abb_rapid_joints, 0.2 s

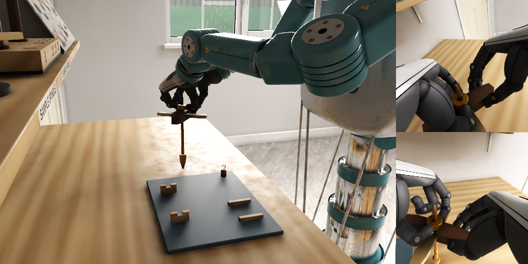R joints 9 40 -37 126 1 -62 100, 438 -159 148, 32 55 -77, 86 -52 -1, 19, tips 16 29 124, 24 63 126, 6 63 125. L joints 59 8 -74 79 56 -50 36, 455 -127 153, -28 -32 -91, -80 61 3, 11, tips 16 -29 107, 18 -64 108, 6 -45 62. Torso joints 399. Base. Camera 582 716 388, -18 -93 -33, -98 19 1
T_ROB_R: MoveAbsJ [8.7,40.2,-36.5,125.7,0.7,-62.2,100.1], vmax, fine, tool0;
T_ROB_R: g_MoveTo 19.2;
T_ROB_R: Set_thumb [15.7,29.0,124.2];
T_ROB_R: Set_index [24.1,63.4,125.8];
T_ROB_R: Set_middle [6.3,63.0,125.5];
T_ROB_L: MoveAbsJ [58.7,7.6,-73.6,78.8,55.7,-50.4,36.0], vmax, fine, tool0;
T_ROB_L: g_MoveTo 10.8;
T_ROB_L: Set_thumb [16.5,-28.9,106.5];
T_ROB_L: Set_index [17.6,-63.8,107.9];
T_ROB_L: Set_middle [6.2,-45.5,62.3];
Set_torso [399.0];
Set_base [0.0,0.0,0.0];

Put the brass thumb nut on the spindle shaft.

T_ROB_R: g_MoveTo 4.5;
T_ROB_R: Set_thumb [19.0,54.9,114.3];
T_ROB_R: Set_index [21.1,47.0,119.7];
T_ROB_R: Set_middle [5.6,53.7,121.6];
T_ROB_L: MoveAbsJ [58.7,7.7,-73.6,78.8,55.7,-50.4,36.1], vmax, fine, tool0;
T_ROB_L: g_MoveTo 0.0;
T_ROB_L: Set_thumb [17.0,-33.6,104.8];
T_ROB_L: Set_index [18.8,-56.8,104.8];
T_ROB_L: Set_middle [6.2,-45.5,62.2];
